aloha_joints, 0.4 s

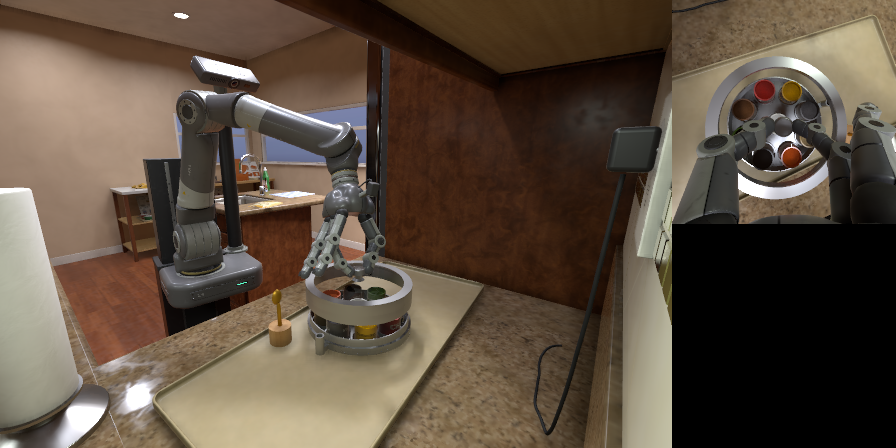R joints -4 13 27 98 -51 67 125, 621 184 137, 42 -17 -89, -18 -98 11, 21, tips 0 -24 175, 30 103 173, 0 20 177, -30 107 171. Torso joints 634. Camera 1065 -210 371, -77 59 -24, 61 79 -1
[-0.071, 0.223, 0.478, 1.708, -0.891, 1.175, 2.184, 0.14, 0.000, -0.024, 0.175, 0.030, 0.103, 0.173, 0.000, 0.020, 0.177, -0.030, 0.107, 0.171, 0.634]

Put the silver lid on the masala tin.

[-0.075, 0.226, 0.479, 1.721, -0.890, 1.162, 2.199, 0.04, 0.000, -0.010, 0.170, 0.030, 0.109, 0.169, 0.000, 0.001, 0.170, -0.030, 0.109, 0.170, 0.634]
